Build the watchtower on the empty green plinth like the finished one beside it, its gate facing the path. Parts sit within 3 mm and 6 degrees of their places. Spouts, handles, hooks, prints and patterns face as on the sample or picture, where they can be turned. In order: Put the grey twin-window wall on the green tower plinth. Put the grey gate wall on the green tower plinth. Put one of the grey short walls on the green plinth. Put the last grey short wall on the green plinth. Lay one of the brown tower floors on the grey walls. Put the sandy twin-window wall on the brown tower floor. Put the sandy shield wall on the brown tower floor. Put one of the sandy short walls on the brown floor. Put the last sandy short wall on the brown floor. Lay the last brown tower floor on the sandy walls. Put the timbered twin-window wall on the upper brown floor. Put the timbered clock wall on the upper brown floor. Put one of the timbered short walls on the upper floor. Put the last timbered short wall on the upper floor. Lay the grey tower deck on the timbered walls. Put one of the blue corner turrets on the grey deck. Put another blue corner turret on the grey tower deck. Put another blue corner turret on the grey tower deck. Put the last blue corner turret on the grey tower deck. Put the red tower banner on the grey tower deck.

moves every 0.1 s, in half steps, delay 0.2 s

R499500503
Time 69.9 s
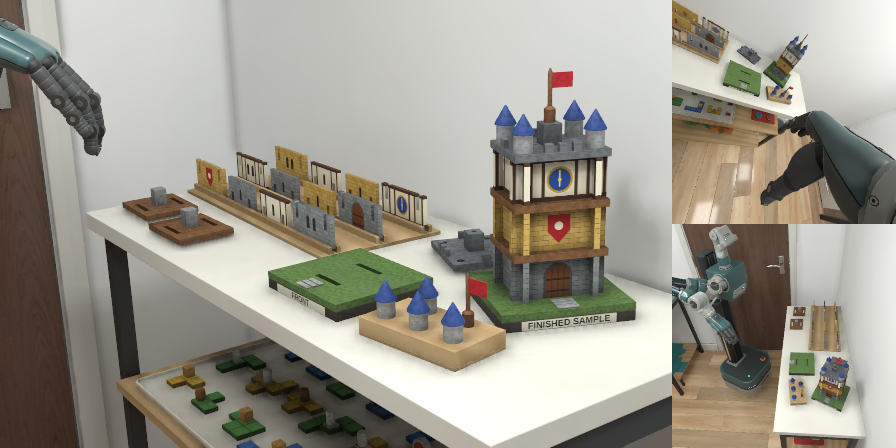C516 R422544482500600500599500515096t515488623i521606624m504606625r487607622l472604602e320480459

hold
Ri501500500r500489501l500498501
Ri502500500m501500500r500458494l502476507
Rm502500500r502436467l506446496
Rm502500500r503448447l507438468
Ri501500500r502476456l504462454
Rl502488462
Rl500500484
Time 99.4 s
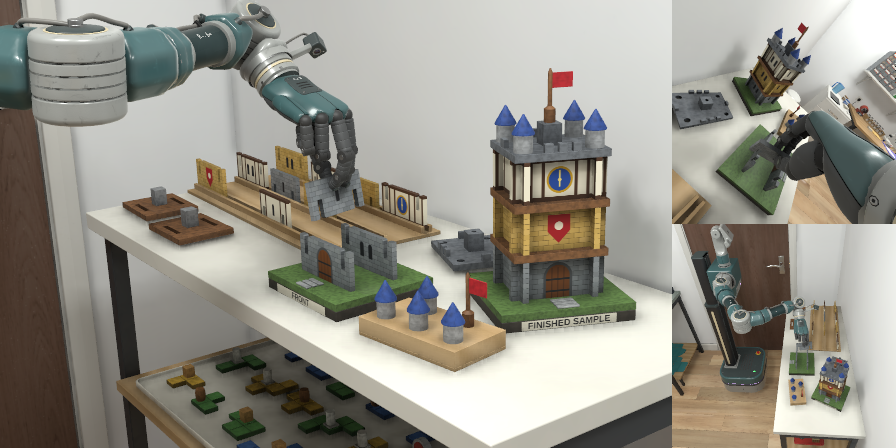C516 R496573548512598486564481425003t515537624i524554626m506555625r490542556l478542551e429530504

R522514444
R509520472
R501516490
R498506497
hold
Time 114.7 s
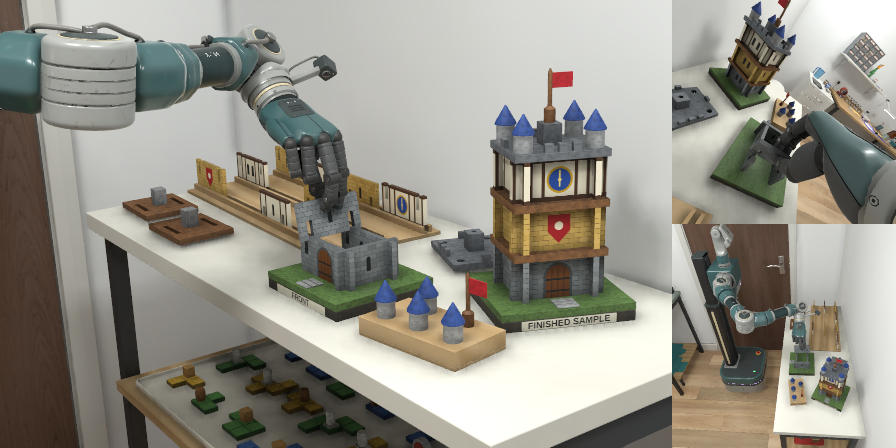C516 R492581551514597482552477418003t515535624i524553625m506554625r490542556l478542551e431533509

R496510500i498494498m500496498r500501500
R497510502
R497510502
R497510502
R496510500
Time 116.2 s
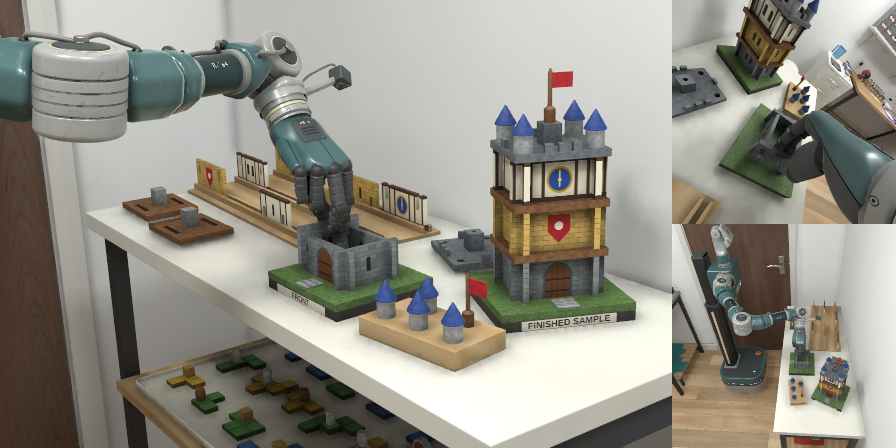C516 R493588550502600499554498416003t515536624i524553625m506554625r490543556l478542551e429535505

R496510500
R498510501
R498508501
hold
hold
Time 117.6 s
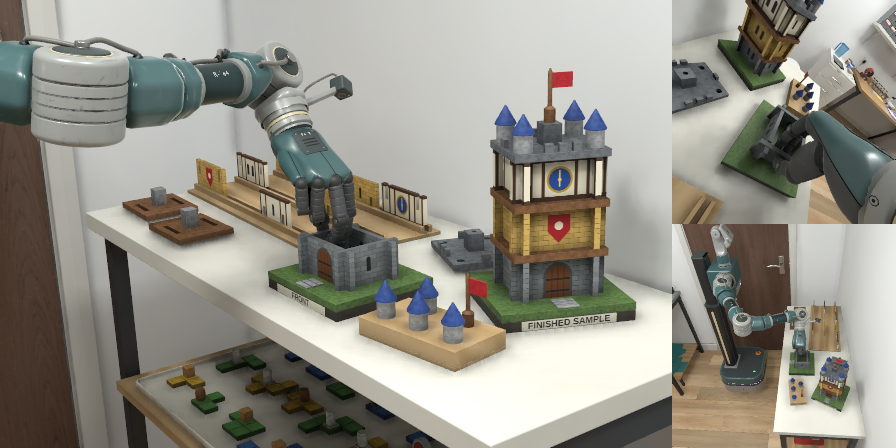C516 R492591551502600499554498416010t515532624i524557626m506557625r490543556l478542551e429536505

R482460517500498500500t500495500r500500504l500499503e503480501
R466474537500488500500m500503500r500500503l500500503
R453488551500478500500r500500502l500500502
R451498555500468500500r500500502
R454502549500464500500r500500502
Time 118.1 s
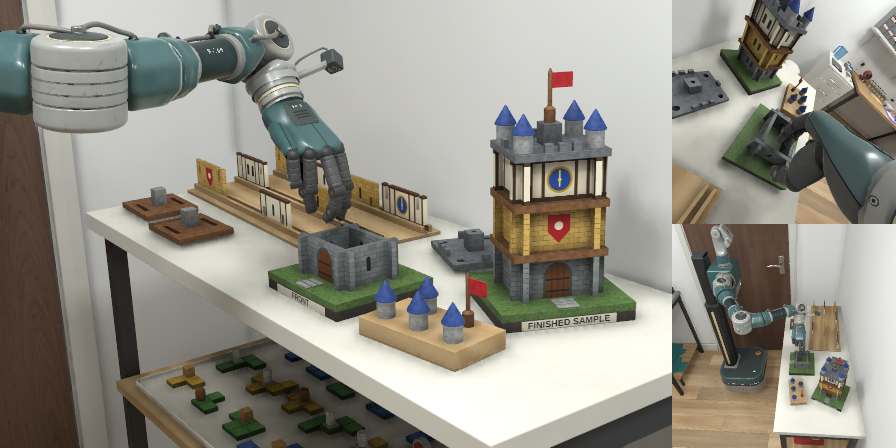C516 R489582554502600499556498418036t515521624i524572626m506572625r490541563l478540556e429532505

R458504544500462500500r500500502l501500501
R458502544501462502500
R458502544501460502500
R458502544500460500500l500499501
R458502544500462500500
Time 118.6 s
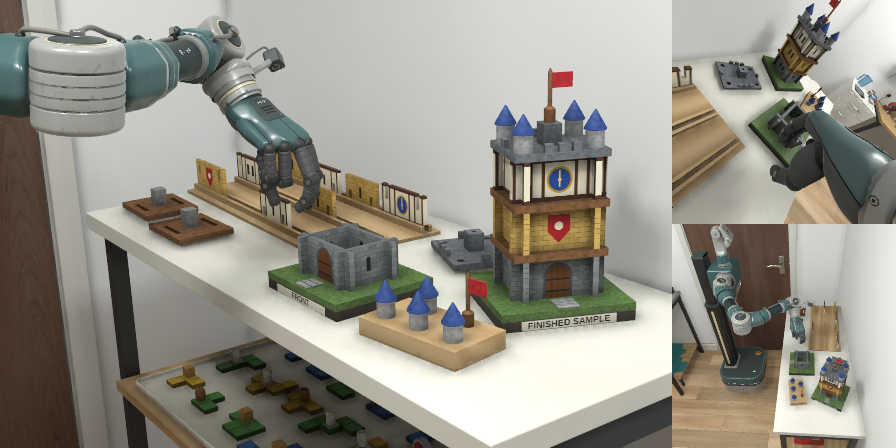C516 R477583568502600500581498442036t515521624i524572626m506573625r490540566l479540559e429533504

R459502546500462500500
R459502546501462502500e501494502
R458504544501462502500
R458502544500462500500
R458504544500462500500
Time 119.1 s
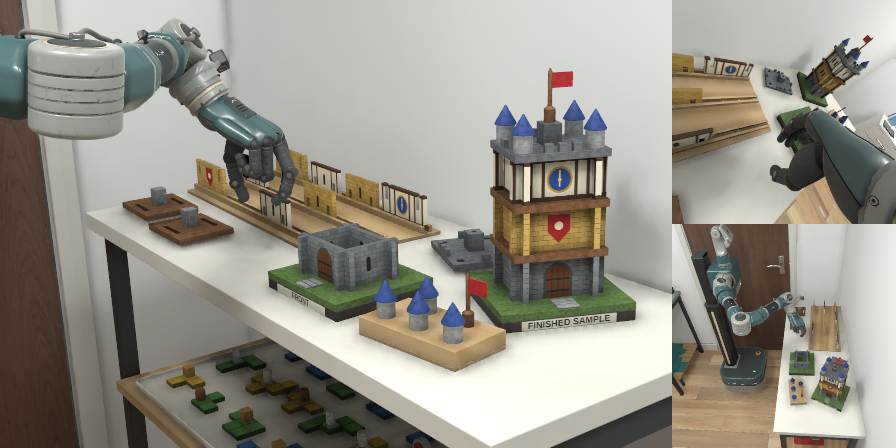C516 R467584579502600500596499473036t515521624i524572626m506573625r490540566l478539560e429533504

R459504546500462500500
R459504546500460500500
R458502544500460500500
R460502543501462502500
R460502543501462502500
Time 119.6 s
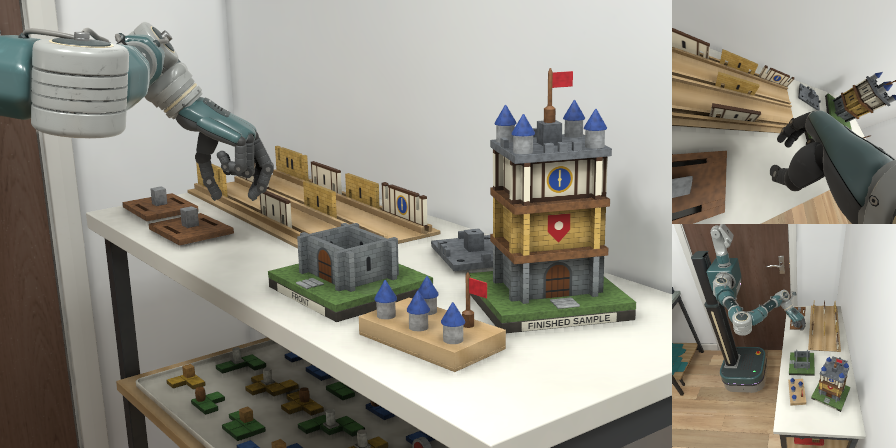C516 R457585591501600500600499507036t515521624i524572626m506573625r490540566l478539560e429534506

R459504546500462500500e505498513
R457504547500462500500
R457502547500462500500
R452506550498466501500
R451512552500472500500
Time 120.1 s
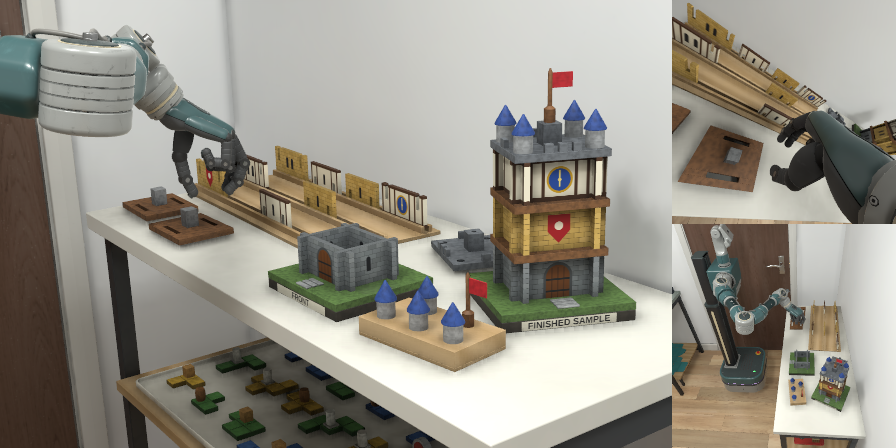C516 R447586602500600500592499540036t515521624i524572626m506573625r490540566l478539560e431535510

R462520542500484500500
R477524524500494500500
R489518509
hold
hold
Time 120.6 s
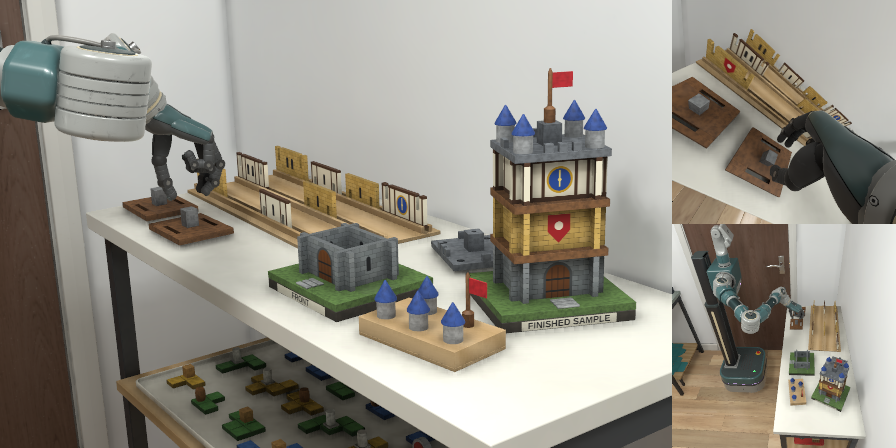C516 R438591612500600499584500555036t515521624i524572626m506573625r490540566l478539560e433538517

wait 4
R500500500
hold
hold
hold
R496510500t500504501i500494500m500495500
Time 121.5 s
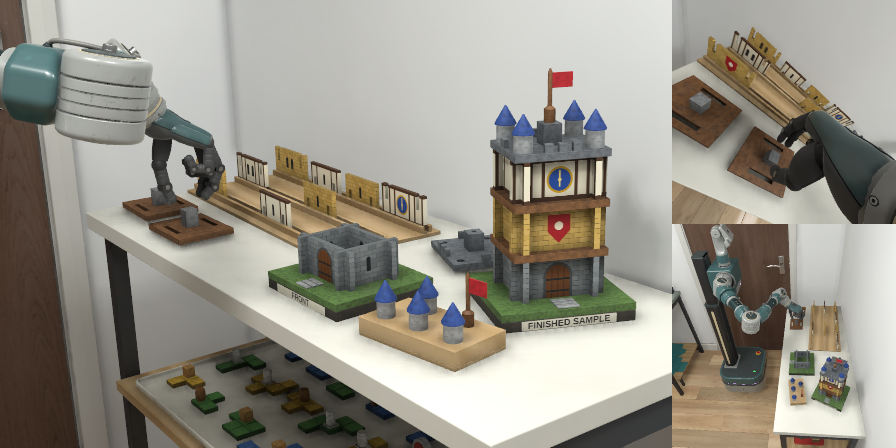C516 R438591612500600500584500555036t515521624i524572626m506573625r490540566l478539560e432539516

R496522500
R497532502t500504500i500494500m500495500
R498530501t500506500i500494500m500495500e499508498
R498526501i500494500m500495500e499506498
R498516501t500505500i500494500m500495500e499504498
R496510500t500505500i500499500m500495500
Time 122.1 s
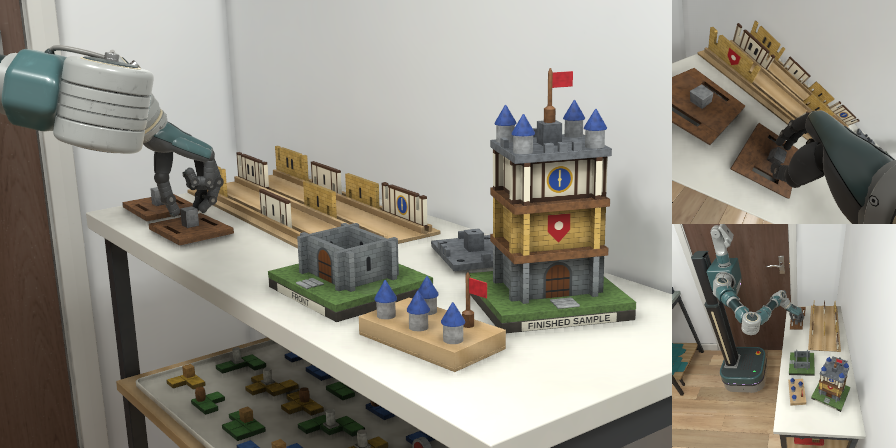C516 R438597612500600500584500555023t515527625i524564626m506566625r490540566l478539560e432541517

Rt500500499m500495500
Rt500502499i499497499m500499499
Rt501511497i499491498m500496498r500500499l501500499
Rt502522493i498488496m499492496r500500497l501500497
Rt503527490i498487495m499489495
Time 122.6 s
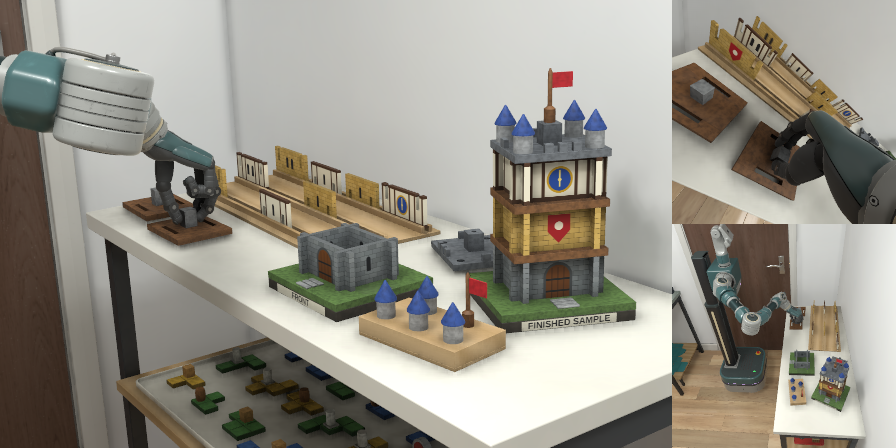C516 R438599612500600500584500555017t515529624i524561626m506561625r490540566l478539560e432541517

R500496500r500500497
R501484497i498487495r500500497l501501497
R505472493t503525491
R520464475r500500497
R536462454r500501497l500500498
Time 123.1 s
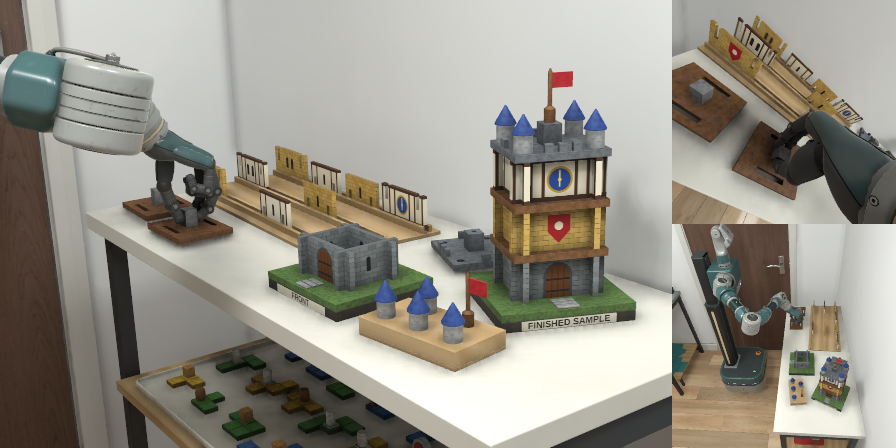C516 R439598612500600500584500555014t515531624i524560625m506561625r490540561l479539555e432540516

R553464434501500497500
R559470426
R564472421500500496500r500501498l500501498
R565472423e464470426
R564472421500500496500e462472436
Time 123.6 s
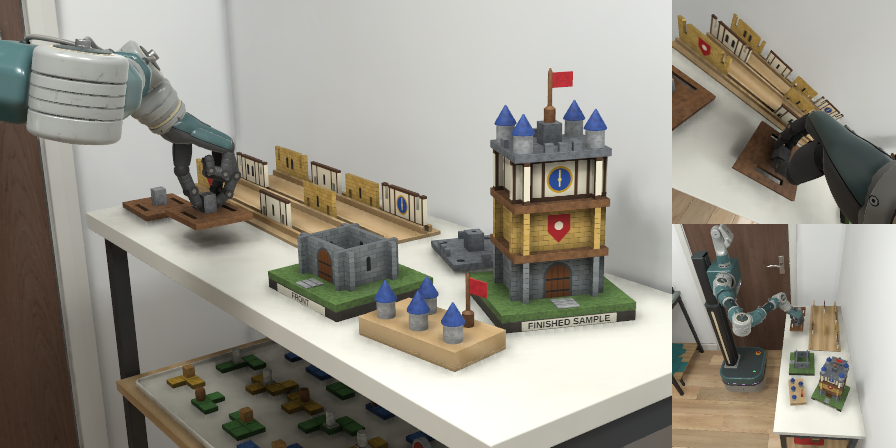C516 R451589597501600500584499555013t515532624i524560625m506561625r490541558l479540553e426534499

R564472421500500496500r499501499l500501499e462476444
R564472421499500494500
R562472422
R563472424500500496500
R565472423500500496500
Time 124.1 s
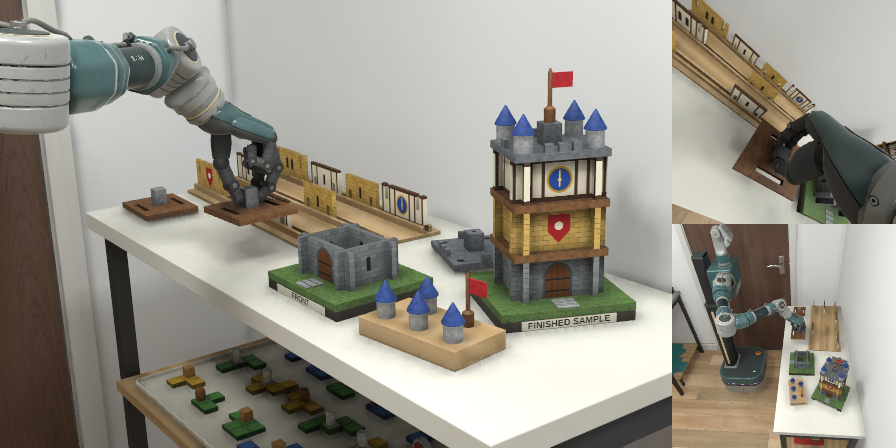C516 R468583577505600500583496555014t515532624i525560625m506561625r490542556l478541551e416528484

R564472421500500496500
R564472421500500496500
R564474421500500496500
R563480424500500496500i497485495r500501499
R553494431498500497500
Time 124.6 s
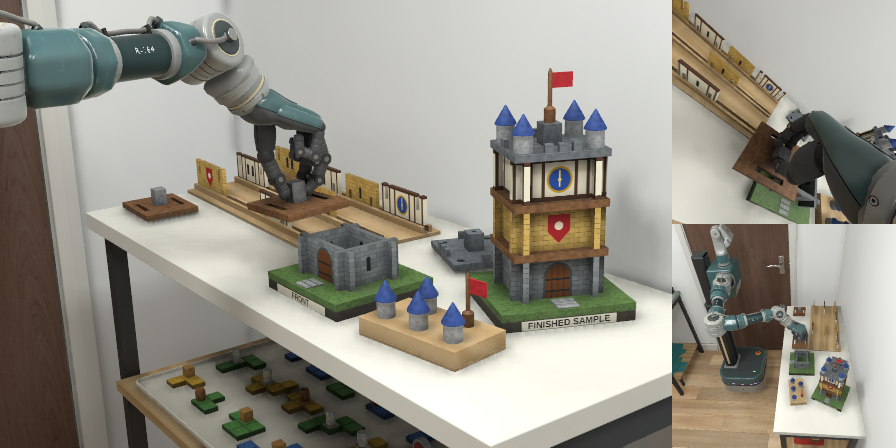C516 R485576556508600500583493555014t515532624i525560625m506561625r490542556l478542551e410526477

R543508446
R525518468
R512524484
R500518496
hold
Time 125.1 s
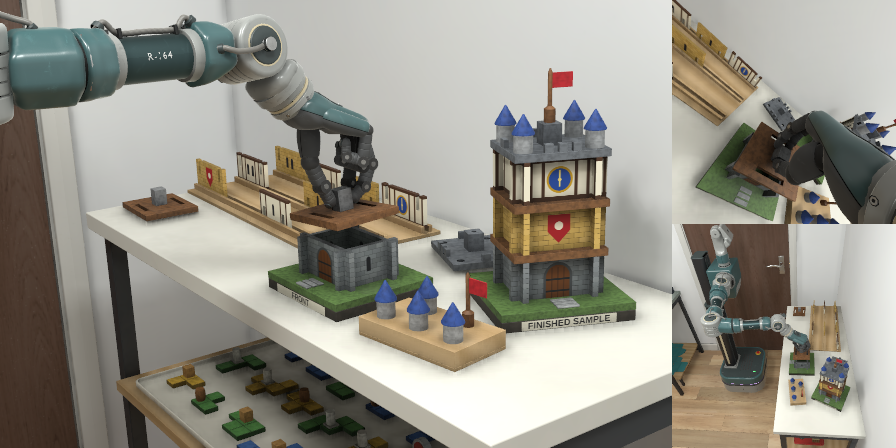C516 R497577542510600499583492555014t515532624i525560626m506561625r490543556l478542551e409526476

hold
hold
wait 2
R499502503504498500500
R499506503509498500500
R498508501i496485494
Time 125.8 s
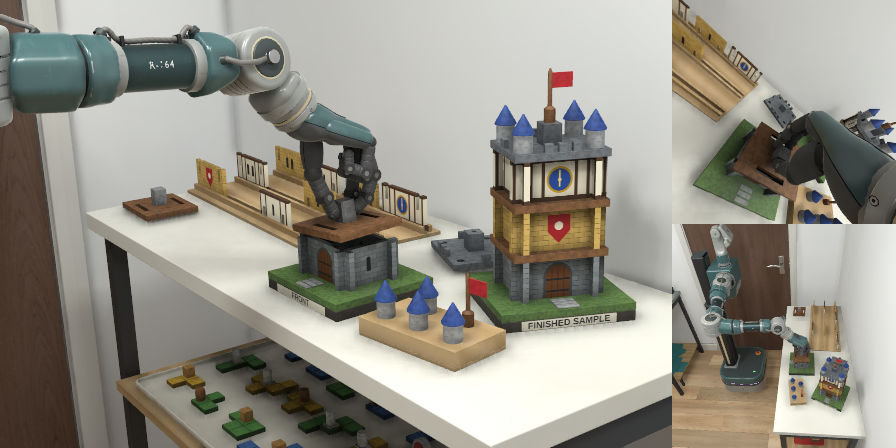C516 R497579542510599500583492556014t515532624i525560626m506561625r490543556l478542551e409526476

R496504500
R492502502
R490500503501498502500
R496502500502500508500
R502504499502500512500
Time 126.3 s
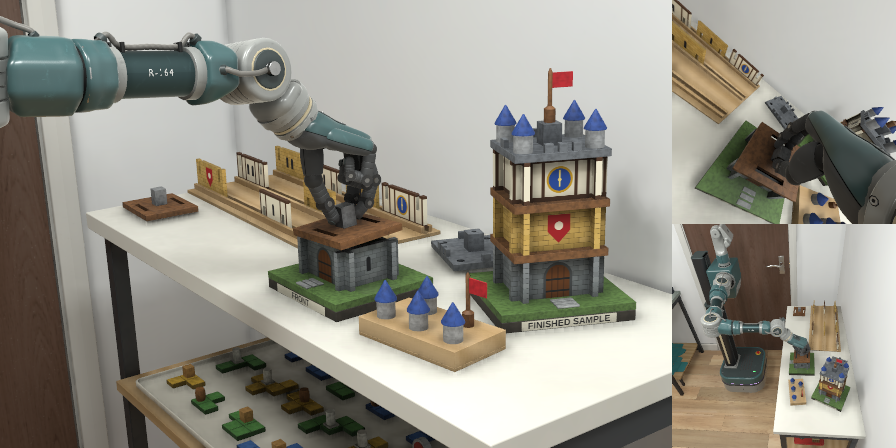C516 R496581543509599503582490556014t515532624i524560626m506561625r490543556l478542551e408526476

R505506502501500513500
R504504503500500509500
R501502502500500504500
hold
hold
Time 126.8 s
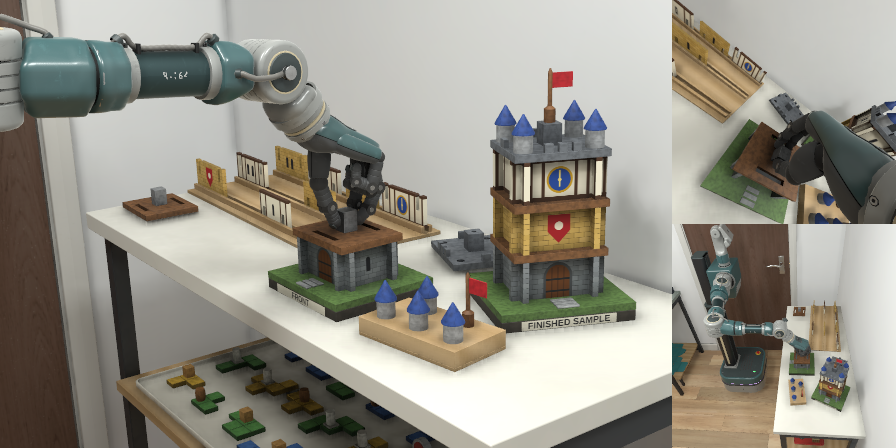C516 R497583543501600504583497556014t515532624i524560626m506561625r490543556l478542551e411527478

Rt503518494i497488495m500492497
R497498499t501506499i499496499m500497499
Rt500499500i500501500m500501500
Rt500499500i500501500m500501500
Rt500499500i500502500m500502500
Rt500498500i500502500m500502500
Rt500495500i500507500m500506500r500499501l500499501
R497496502t500494500m500506500r500499502
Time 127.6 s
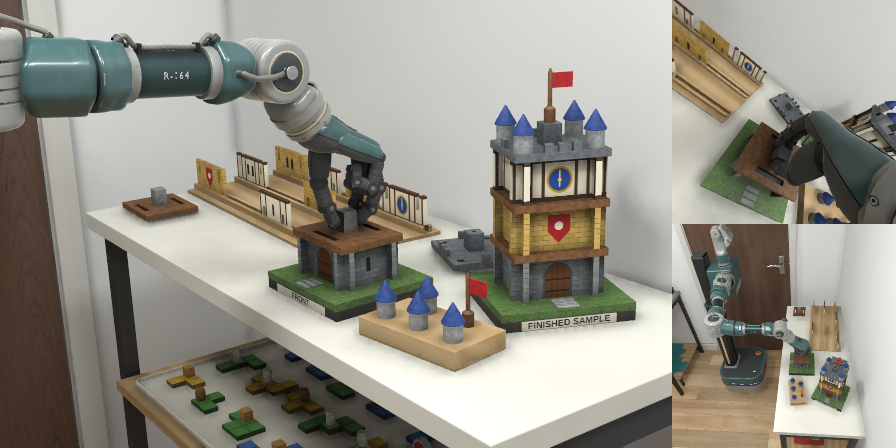C516 R497583542501600504583497556019t515529624i524563626m506563625r490543556l478542551e411527478

R497482502t500497500m500504500r500498506l500499504
R498468501r500499504l501499504
R498460501500500500500r500497505l501499506
R498464501r500498504
R497478502l500499504
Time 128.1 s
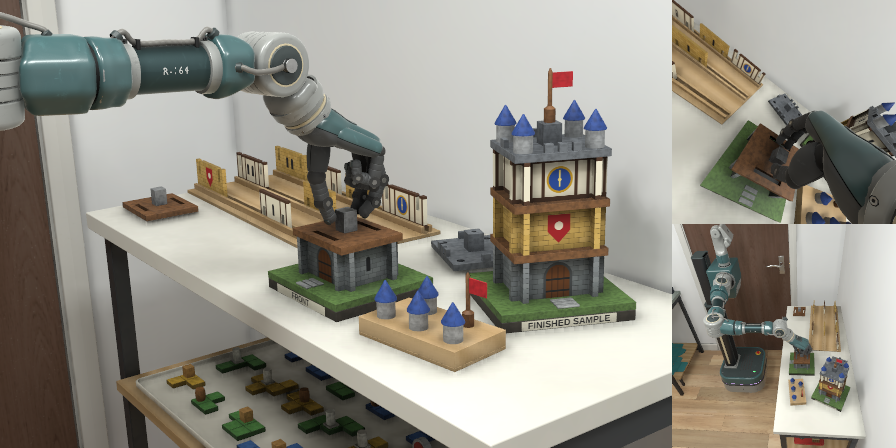C516 R497579542501600504583497556030t514524624i524569626m506569625r490541561l478540555e411526478

Rl500500502
R497498499r500501501
Rr500501501
R497496502t501503500i499495499m501498500r500501502
R494488515t501505500i499494499m501495500
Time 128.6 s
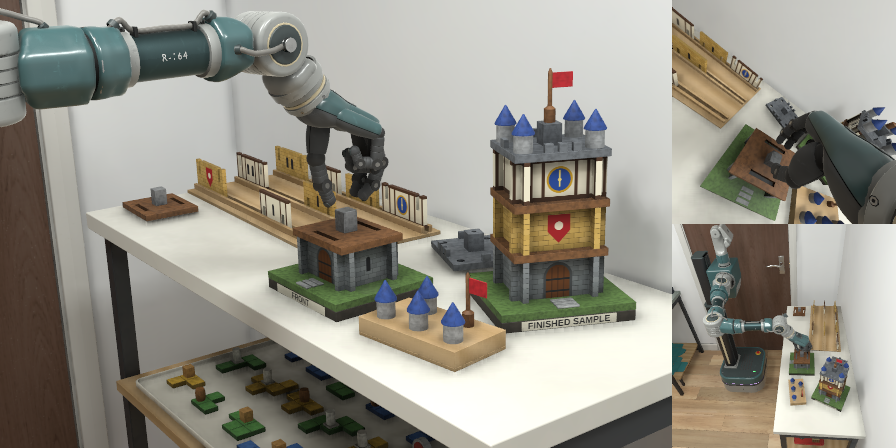C516 R497575542500600504583497556030t514524624i524569626m506569625r490539565l478539559e411526478

R492478532t500505500
R487482560t500502500i500499500m500499500
R483494585t501509497i500496499m499497498r500500498l501500499e529500527
R480504603501502497500t500502500i500501500m500499500r500500499l501500500e535500538
R477504611502502495500t501508498i500497499m500495499r500500498l500500499
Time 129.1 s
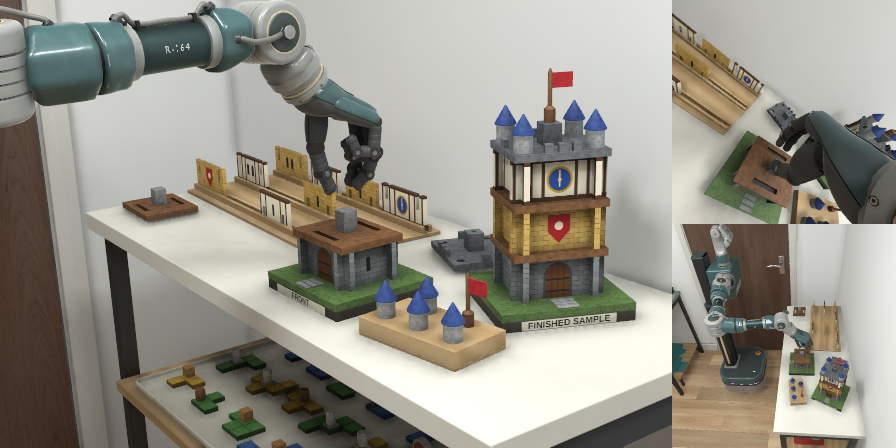C516 R496572551500600504583497556020t515529624i523564625m507565625r490540566l478539559e415526482

R477506614502502495500t501512496i499495498m500493498r500500497l500500497
R477506614503502496500t499497501i500500501m500500501r500500501l500500501
R477508614503502496500t499493502
R476508612503502494500r500500502l500500502
R476506612r500500501e538506573
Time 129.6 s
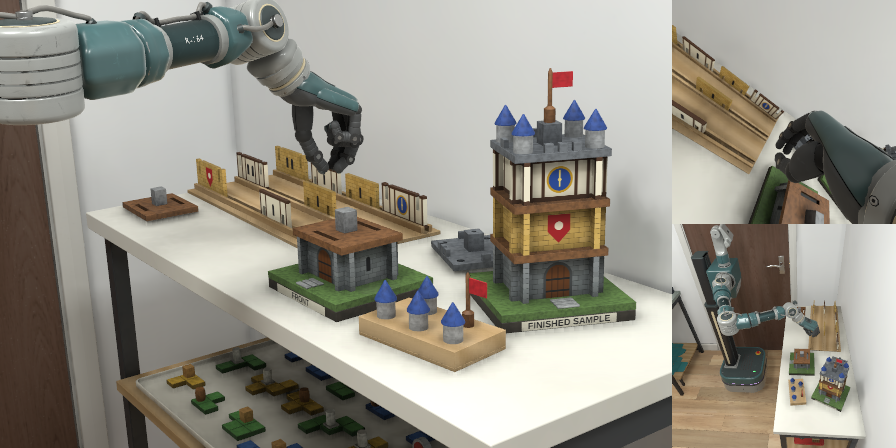C516 R491574579504600506584494554008t516537622i523561625m506560624r490540564l479539558e425528495

R477506611502500495500m500501500e536504576
R478506613502502495500
R477508614503502494500
R477508614
R477506611502502495500
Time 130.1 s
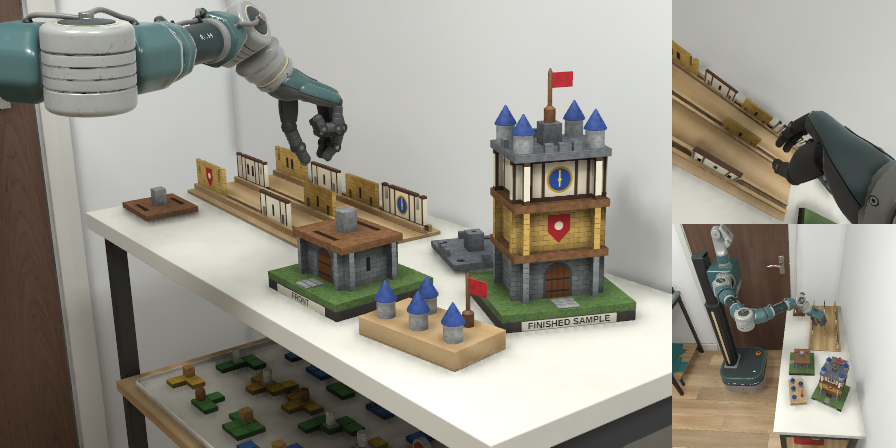C516 R486576608508599507584489553017t515531624i523563626m506563625r490540566l478539559e433531516

R477506611502502495500e514510600
R478506613503502494500e509504603
R478506613503502494500
R477508614502502495500
R476508612502502495500
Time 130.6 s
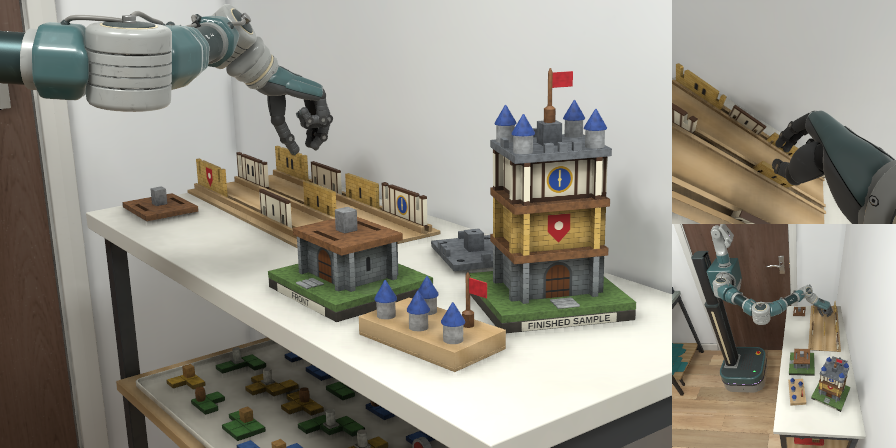C516 R481578637513599509584485552017t515531624i523563626m506563625r490540566l478539559e436533541

R476506612503502494500
R477506611e473504611
R477508611503502496500e463500614
R479510606
R480514591501500497500
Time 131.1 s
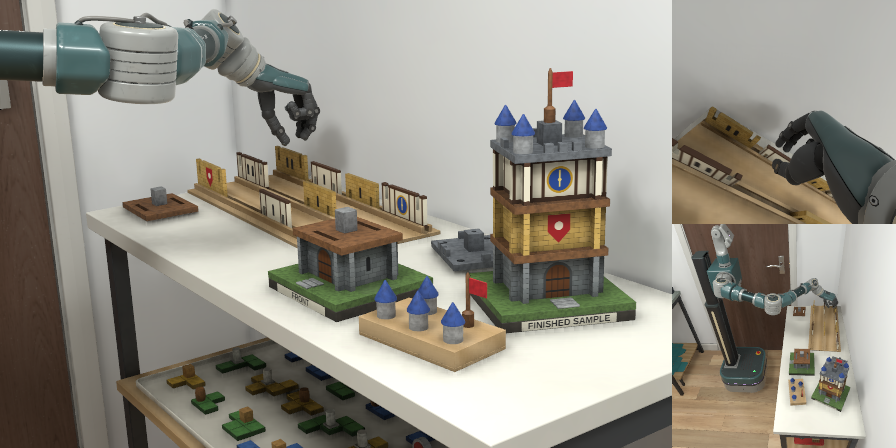C516 R476581666516598510584481550017t515531624i523563626m506563625r490540566l478539559e430535570

R487522562501500497500
R492524534
R497518511
hold
hold
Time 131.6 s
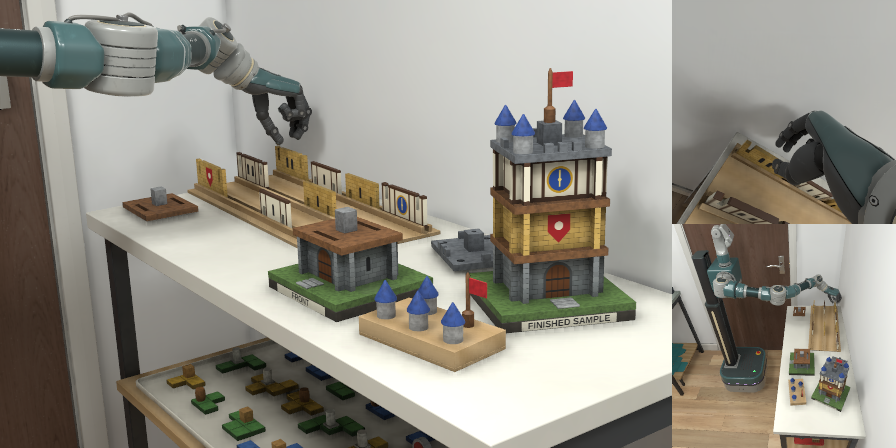C516 R473585684518598510584479550017t515531624i523563626m506563625r490540566l478539559e422537586

hold
R498510501
R498520501
R497528499
R497526499
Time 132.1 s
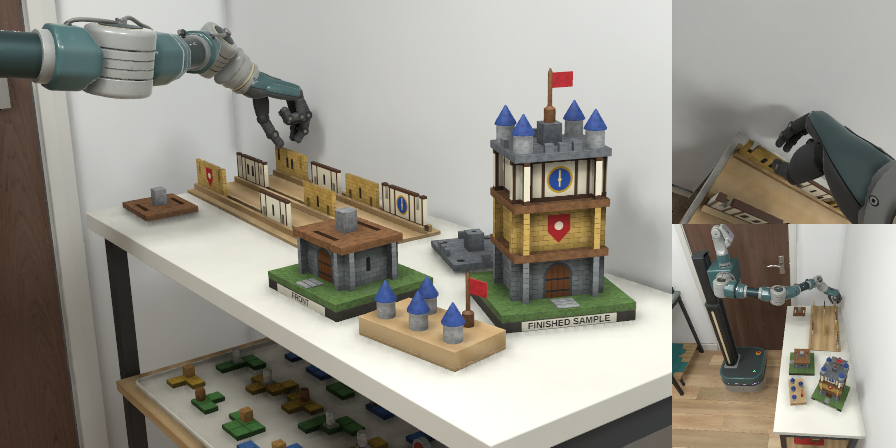C516 R474587684518598511584479549017t515531624i523563626m506563625r490540566l478539559e421538586

R497522499
R496514500
R497506499
R497502499
hold
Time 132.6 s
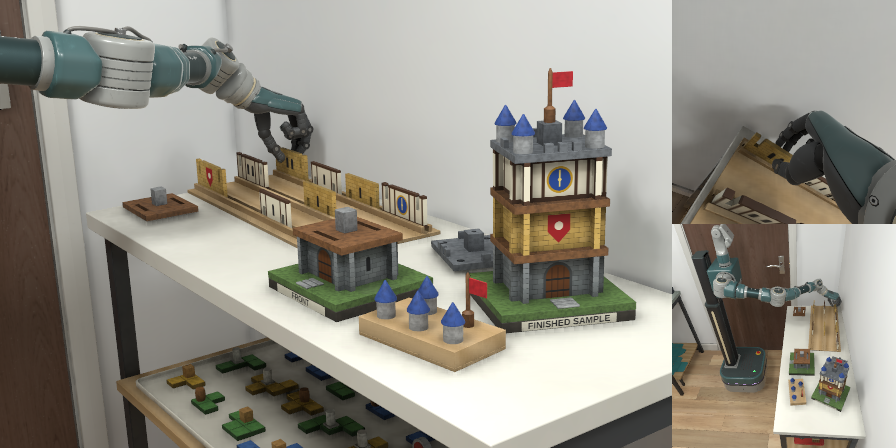C516 R474593684518598511584479550017t515531624i523563626m506563625r490540566l478539559e421541586

hold
R498498501t500502500i500497500m500497500
R501498502t500504500i500494500m500495500
R501498502t500504500m500495500
Rt500504500i500494500m500495500
Rt500504500i500494500m500495500
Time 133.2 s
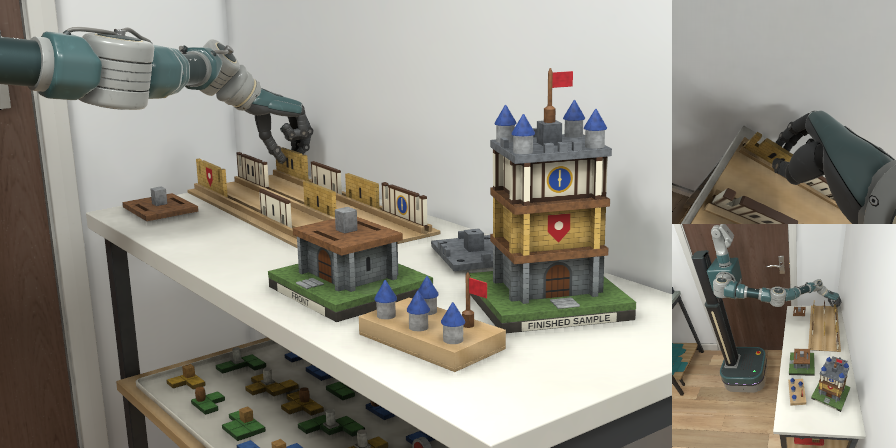C516 R474593684518598511584479550011t515533624i524559626m506560625r490540566l478539559e420541587

Rt500504500i500494500m500495500
R497494499t500499500i500499499m500494500
R497492499t500504499i499497499m500498499
R497488499t501510497i499496498m499498498r500501498l501500498
R497484499t501513496i499495498m499498497r500500497
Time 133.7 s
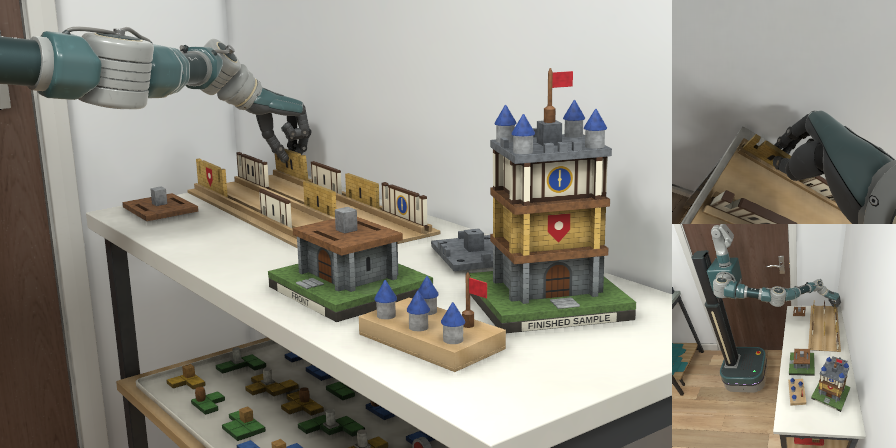C516 R474593684518598511584479550005t515534625i524554626m507553626r490540566l478539559e420541587

R497482499l501500497
R496484500i499493498m500495498r500500497
R496490500m500494498r500500497l501500498
Rr500500497l500500498
R497498499
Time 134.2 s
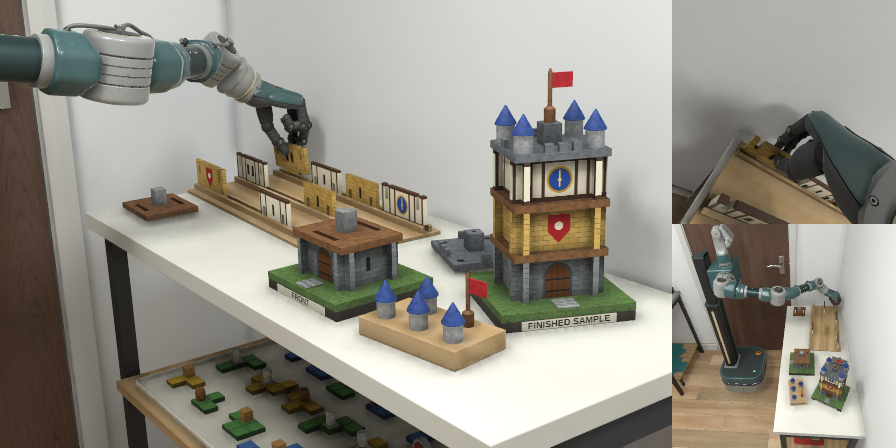C516 R474589684518598511584479549003t515537624i524554626m506555625r490540562l479539556e421539587

Ri498495498r500500497l500500498
R497496499
R496482497t502512497i498494498r500501497l500501498
R498466492e510480492
R497450474e524474468
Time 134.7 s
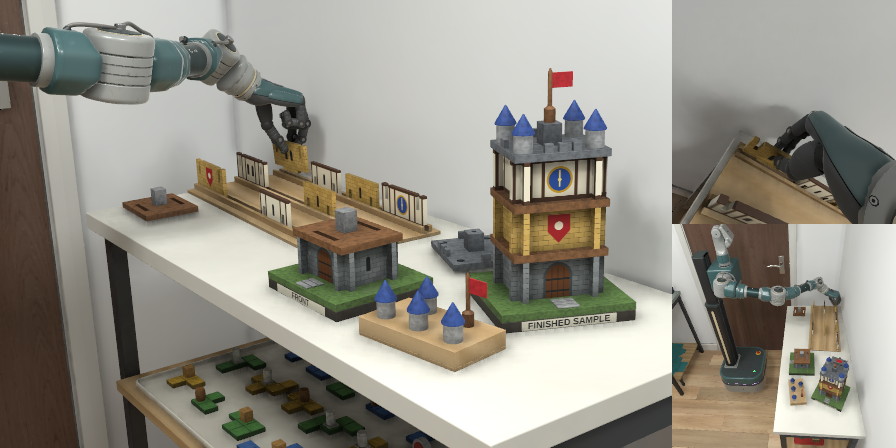C516 R474588684518598511584479550003t515536624i524553626m506554625r490540558l479540553e421539586

R496442452t502512496r500501499l500501499e537472443
R497450421e546480415
R497466401500498500500e547490396
R498482389r499501499l500501499e541496385
R497490387e532498388
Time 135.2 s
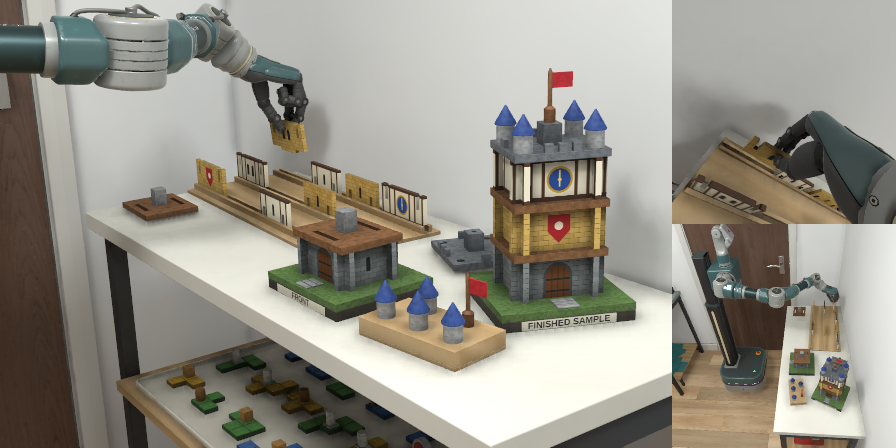C516 R474576670518598511584478550002t515536625i524553626m506554626r490541557l478541552e431533569

R497492387e522500387
R498494386497498499500e514498385
R501494387e507494389
R504494388500498500500e498496386
R507492389e491492390
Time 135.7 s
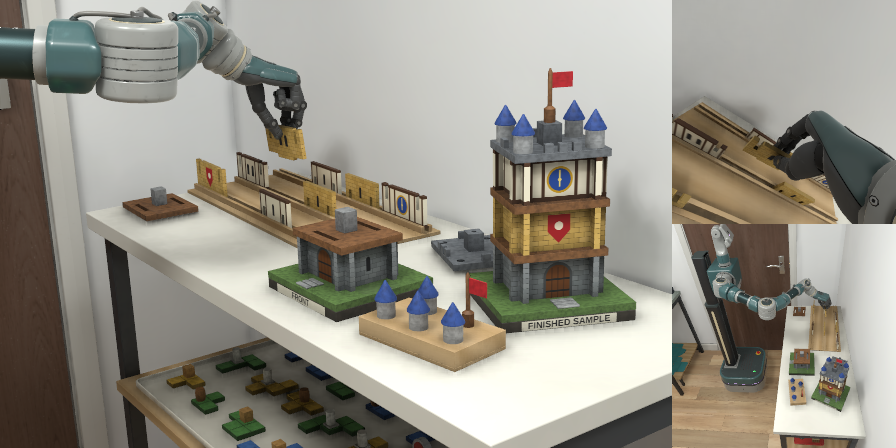C516 R474575643519598511583478551002t515536625i524553626m506554626r490542556l478542551e436532545

R511494388
R514492389498498501500
R516494390
R519492391
R523494393500498500500
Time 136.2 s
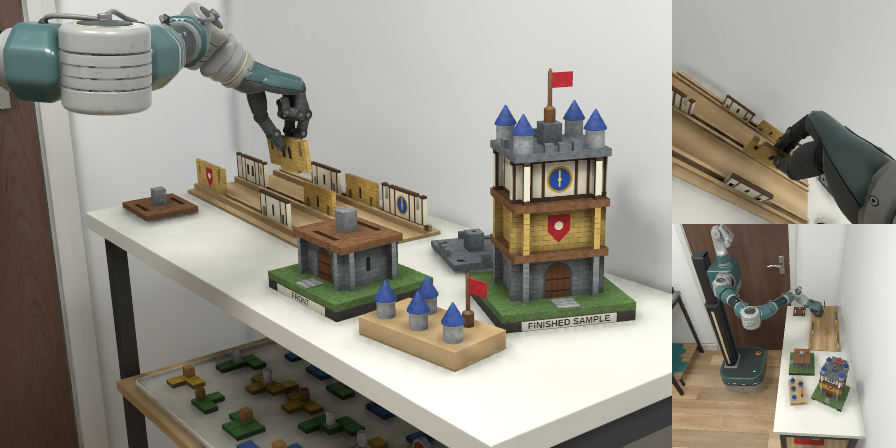C516 R478573612518598512583478552002t515536625i524553626m506554626r490542556l478542551e432530512

R527492393
R530492394
R534492396e457482430
R538492396
R541490397499498498500
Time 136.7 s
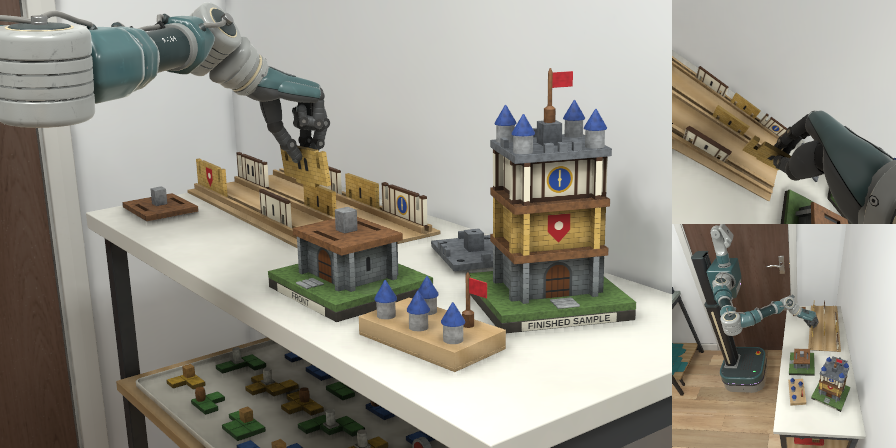C516 R485572584518598512582478553002t515536625i524553626m506554626r490542556l478542551e421528490

R542492399
R542492399
R540494400
R536496409
R532502422
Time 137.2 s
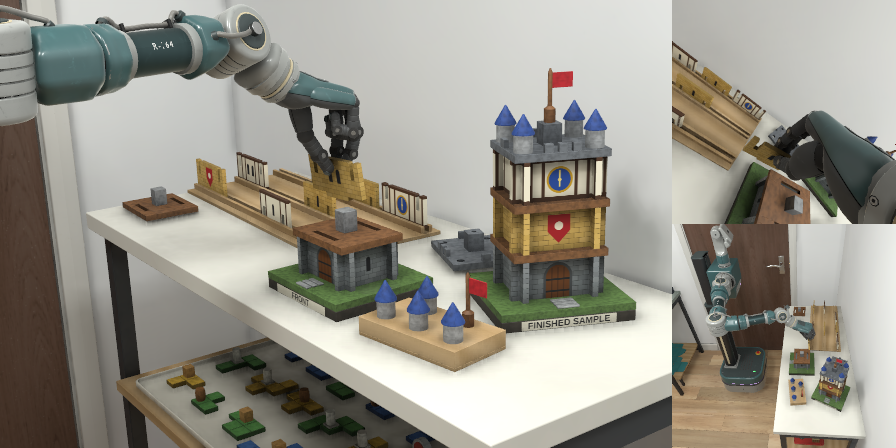C516 R497570558519598512582478553002t515536625i524553626m506554626r490542556l478542551e411526478

R521512447
R509522472
R501516490
hold
R497498502
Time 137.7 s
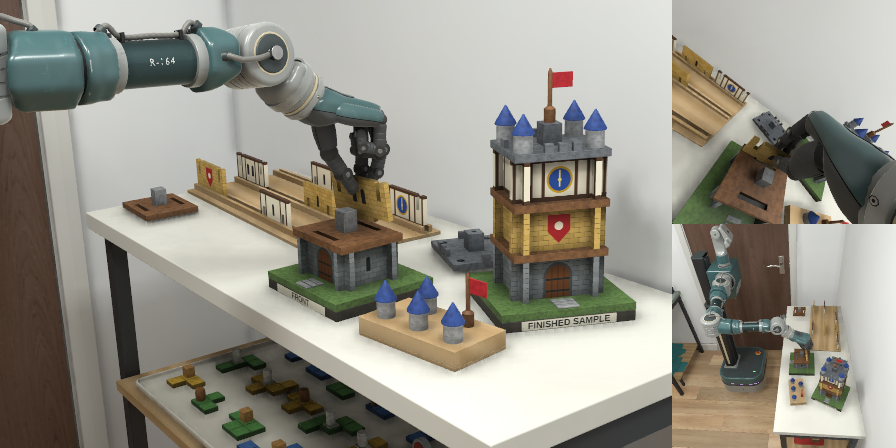C516 R502573545519598512582478553002t515536625i524553626m506554626r490542556l478542551e409526476

hold
R497498502502500499500
R497498499510502492500
R496500497518506488500
R495504498515506489500
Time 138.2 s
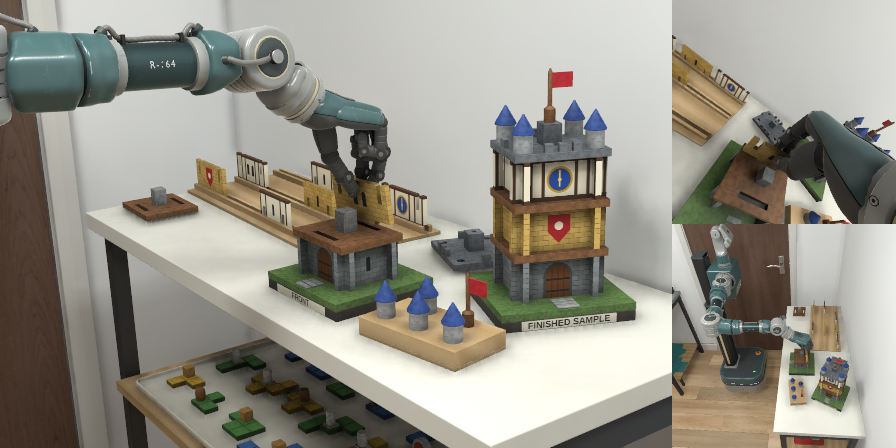C516 R502573545521597514581475552002t515536625i524553626m506554626r490542556l478542551e408526475

R496508500
R495510503
R497508502
R493504499
R492500498
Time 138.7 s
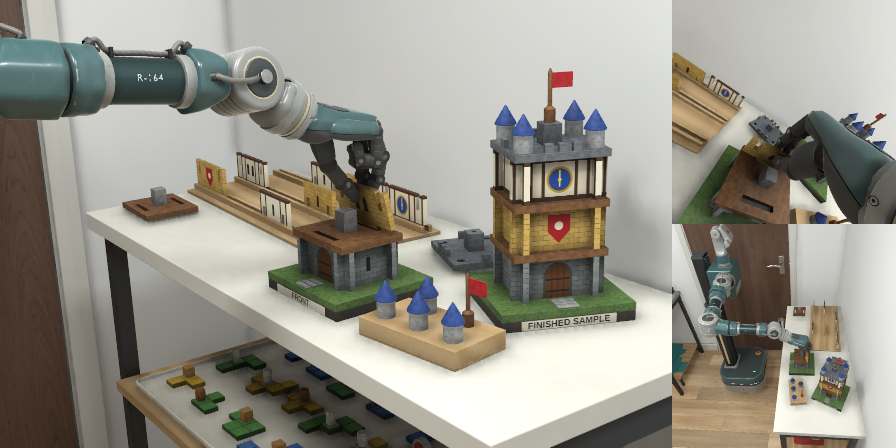C516 R502575545525595520581468548002t515536625i524553626m506554626r490542556l478542551e406526474

R498500501493500508500
R507500508487500518500
R512502514484500525500
R512504514486500524500
R507500508490500515500
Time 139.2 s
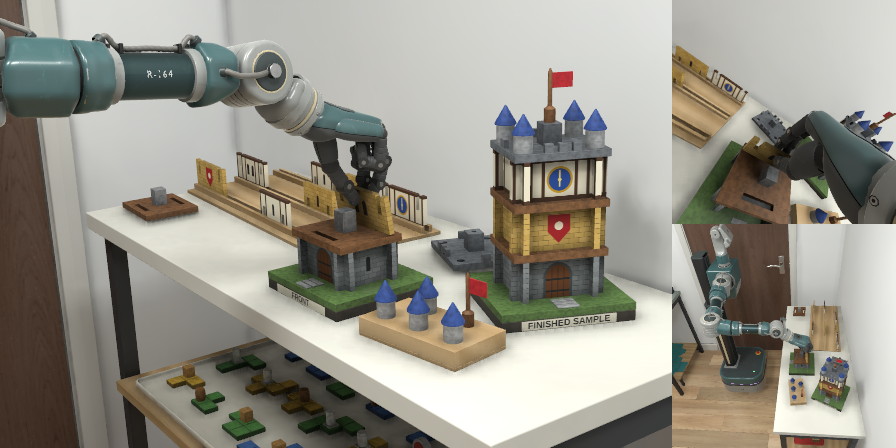C516 R503576546515598513584480550002t515536625i524553626m506554626r490542556l478542551e410526477

R499500503
hold
hold
R498500501t501509497i499495498m500496498r500501500
R498498501t500503499i500498499m500499499
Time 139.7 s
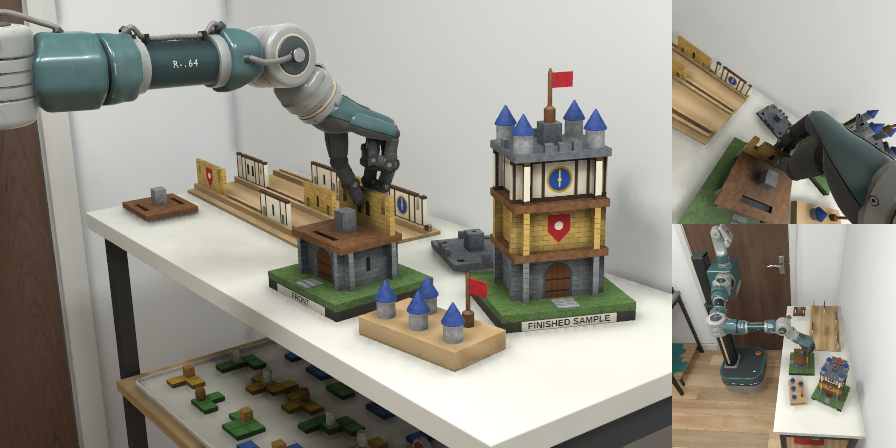C516 R504577546508599509585488551003t515536625i524553626m507554625r490542556l478542551e413527480

Rt500499500i500501500m500501500r500499500
Rt500499500i500502500m500502500r500499500
Rt500498500i500502500m500502500
R497496502t500498500i500503500m500503500
R497480502t500495500i499507500m500506500r500500501l500499501
R497464502t500490500i499513500m500511500r500499504
R493456508t500492500l501498505
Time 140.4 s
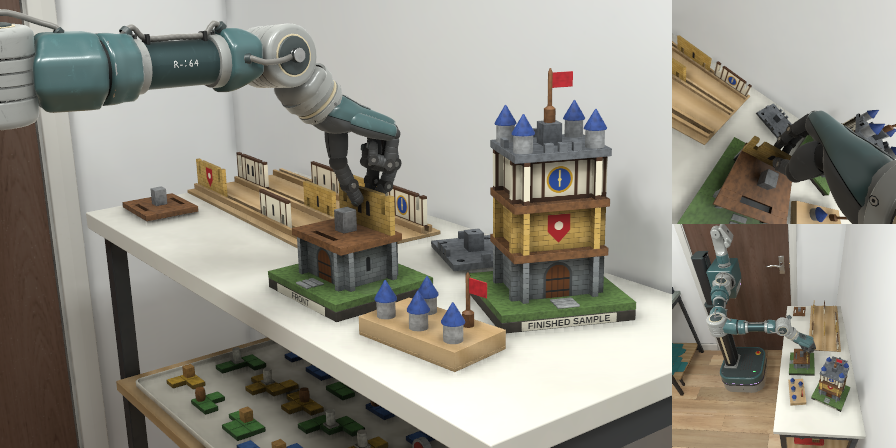C516 R504576547508599509585488551011t515532625i524558626m507559625r490541556l478542551e413527480

R487460521t500496500r500499507l501499503
R473476545l501499506e508492507
R462492567r500500504e513494511
R452504586498500501500i501499500r500500502l500499504e518498520
R449508593r500500502e525502528
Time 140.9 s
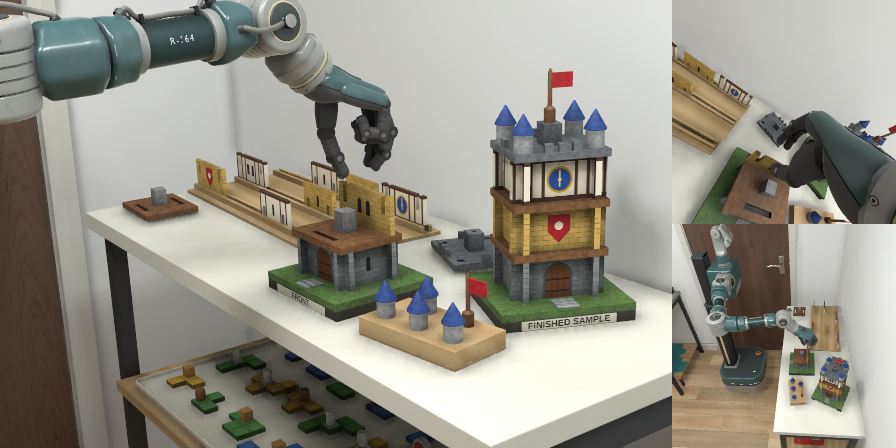C516 R500568555508599509585488551028t515525625i523569626m507568625r490540564l479540557e414525482

R446508596498500501500
R446510596497500504500
R446512596
R446512596497500504500
R446510596
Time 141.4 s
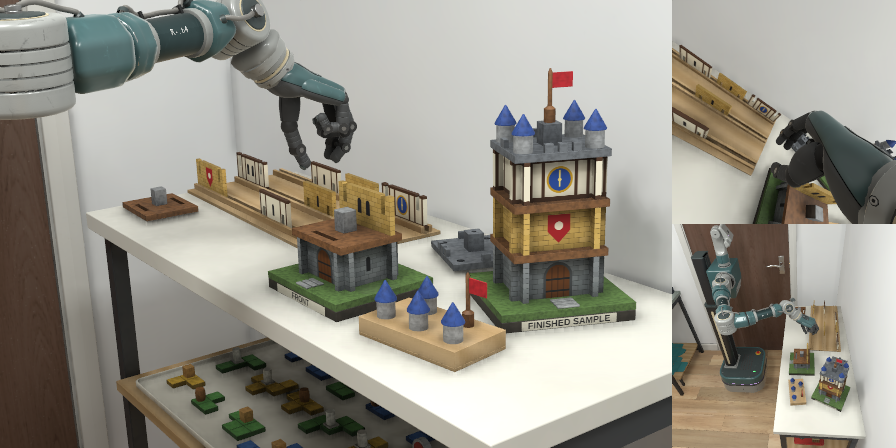C516 R487571579506600507586491551027t515525625i524568626m507568626r490540566l478539559e422526491

R446510596497500502500e536504565
R446510596e534498566
R446510596498500501500
R445510595497500502500
R446510596
